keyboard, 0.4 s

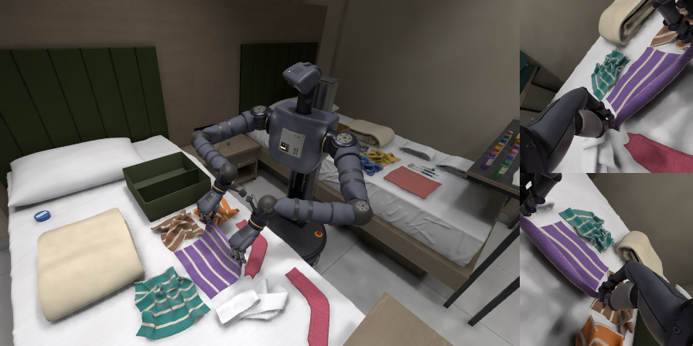R -157 750 730, -8 99 7, -64 0 -77, 0, tips 16 38 125, 22 53 126, 7 52 126, -12 47 122, -28 49 110. L -18 750 566, 6 99 -10, 86 0 51, 0, tips 16 -39 125, 22 -51 126, 4 -48 126, -13 -47 122, -27 -49 110. Base. Camera 1437, 4 56 83, 100 -7 0

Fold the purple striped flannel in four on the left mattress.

R> a3 f2 s2 L> a2 f2 s1
